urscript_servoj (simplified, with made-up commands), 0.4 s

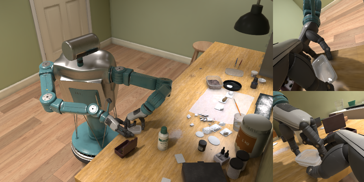R joints 101 -18 -87 69 -153 29 -62, 529 363 16, -19 86 -47, 94 29 15, 58, tips 17 22 125, 22 108 123, 4 80 126. L joints 111 75 -70 89 123 -91 -61, 530 386 26, 1 0 -100, -17 99 0, 48, tips 15 -3 124, 15 -89 125, 6 -44 67. Torso joints 67. Camera 1485 517 901, -83 -10 -55, -13 99 1
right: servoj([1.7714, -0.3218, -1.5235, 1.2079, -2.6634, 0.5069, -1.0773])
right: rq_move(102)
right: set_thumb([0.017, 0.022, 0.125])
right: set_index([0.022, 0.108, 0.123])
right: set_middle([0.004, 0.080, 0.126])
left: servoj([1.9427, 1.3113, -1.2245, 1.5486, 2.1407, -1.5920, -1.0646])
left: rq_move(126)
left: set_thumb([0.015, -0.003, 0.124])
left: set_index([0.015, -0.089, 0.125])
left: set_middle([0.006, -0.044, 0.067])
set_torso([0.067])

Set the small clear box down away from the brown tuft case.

right: servoj([1.7727, -0.3228, -1.5262, 1.2045, -2.6558, 0.5071, -1.0789])
right: rq_move(108)
right: set_thumb([0.017, 0.023, 0.124])
right: set_index([0.022, 0.109, 0.123])
right: set_middle([0.004, 0.079, 0.126])
left: servoj([1.9477, 1.3076, -1.2212, 1.5426, 2.1406, -1.5999, -1.0625])
left: rq_move(167)
left: set_thumb([0.016, -0.007, 0.124])
left: set_index([0.015, -0.085, 0.126])
left: set_middle([0.006, -0.043, 0.068])
